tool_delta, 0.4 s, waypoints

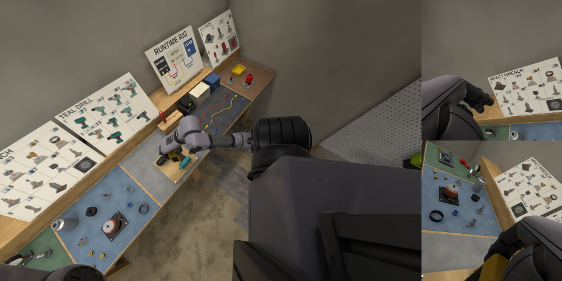R -183 640 256, -4 100 1, -97 -4 -23, 36, tips 13 23 124, 23 72 126, 5 74 126, -13 76 121, -32 66 109. L -451 225 42, 0 100 0, 99 0 -12, 96, tips 15 12 123, 26 -105 124, 5 -106 125, -16 -106 122, -40 -102 103. Base. Head -83 62. Camera 1723, 0 89 46, 100 0 0

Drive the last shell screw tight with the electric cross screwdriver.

R500499498499501495485t508543481i498472490m500483494r500496500l500500500 L500500500 B500500500
